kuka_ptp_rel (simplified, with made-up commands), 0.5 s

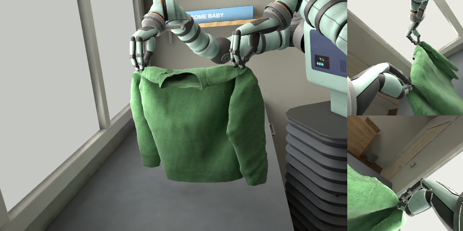R joints 86 13 -14 58 71 -86 19, 676 26 1160, 23 21 -95, 69 65 31, 0, tips 14 29 104, 18 40 105, 3 36 105. L joints 79 59 -37 134 102 -136 126, 465 151 1159, 31 1 -95, -95 -3 -31, 0, tips 14 -34 103, 18 -44 104, 4 -34 103. Torso joints 251. Base. Camera 763 810 1290, -19 -93 -32, -97 23 -9

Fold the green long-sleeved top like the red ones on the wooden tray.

R: PTP_REL {A1 5.41, A2 -1.58, A3 2.61, A4 -15.98, A5 4.33, A6 5.59, A7 -16.17}
L: PTP_REL {A1 4.39, A2 -1.81, A3 -6.74, A4 -1.73, A5 1.34, A6 -2.83, A7 7.86}
